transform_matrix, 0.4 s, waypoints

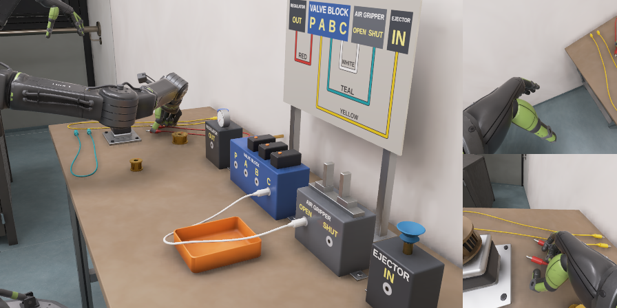R 564 -39 13, -32 28 -91, 66 75 0, 26, tips 16 18 107, 16 75 108, 6 43 74, -10 40 66, -22 39 59. L 430 376 286, 0 0 -100, -100 0 0, 96, tips 15 12 123, 21 -106 124, 4 -106 125, -13 -107 122, -28 -104 102. Base. Camera -90 -1432 508, 53 77 -36, 82 -57 0
right matrix: -0.676 0.664 -0.319 0.564 0.602 0.747 0.281 -0.039 0.425 -0.002 -0.905 0.013; gripper: 0.026; thumb: 0.016 0.018 0.107; index: 0.016 0.075 0.108; middle: 0.006 0.043 0.074; ring: -0.010 0.040 0.066; little: -0.022 0.039 0.059
left matrix: 0.000 -1.000 -0.002 0.430 -1.000 0.000 -0.003 0.376 0.003 0.002 -1.000 0.286; gripper: 0.096; thumb: 0.015 0.012 0.123; index: 0.021 -0.106 0.124; middle: 0.004 -0.106 0.125; ring: -0.013 -0.107 0.122; little: -0.028 -0.104 0.102
base: 0.000 0.000 0.000

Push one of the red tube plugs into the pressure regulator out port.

right matrix: -0.676 0.664 -0.319 0.561 0.602 0.747 0.281 -0.037 0.426 -0.002 -0.905 0.000; gripper: 0.018; thumb: 0.017 0.023 0.106; index: 0.017 0.070 0.108; middle: 0.006 0.043 0.075; ring: -0.010 0.040 0.067; little: -0.021 0.039 0.059
left matrix: 0.000 -1.000 -0.002 0.430 -1.000 0.000 -0.001 0.376 0.001 0.002 -1.000 0.286
